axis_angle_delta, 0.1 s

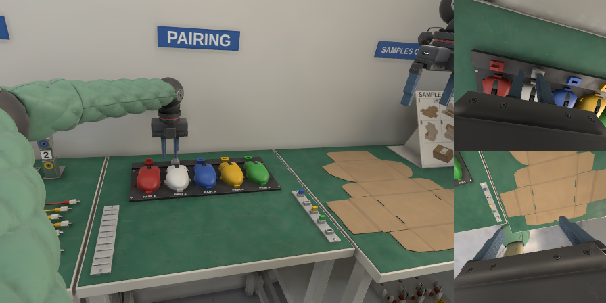R 642 -439 333, 0 0 -100, 0 -100 0, 110. L 978 142 48, 1 -1 -100, -3 -100 1, 25. Base. Camera 123 217 494, 85 -27 -45, -26 -96 8

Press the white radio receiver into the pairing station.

right position: 0.1 0.0 0.0; rotation: 0.07 1.00 0.04 0.2
left position: 0.0 0.0 -1.6; rotation: 0.82 0.57 0.02 0.7; gripper: 2.5
base: 0.0 0.0 0.0
